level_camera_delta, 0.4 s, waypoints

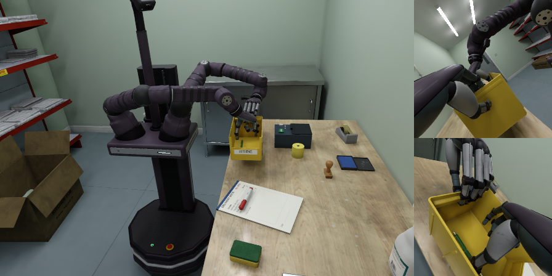R 155 637 1233, 1 100 1, 97 -2 24, 54, tips 15 -7 140, 15 90 141, 7 35 80, -9 32 70, -22 32 63. L 168 602 1330, -26 75 -61, 29 67 69, 2, tips 16 -32 139, 22 -53 141, 5 -45 141, -12 -45 136, -27 -56 120. Camera 774, -3 46 89, 100 7 0

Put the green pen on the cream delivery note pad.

R499532499500500500501t500500500i500500500m500500500r500500500l500500500 L500499500499500500498t498484495i499505498m500510493r501504498l500499500
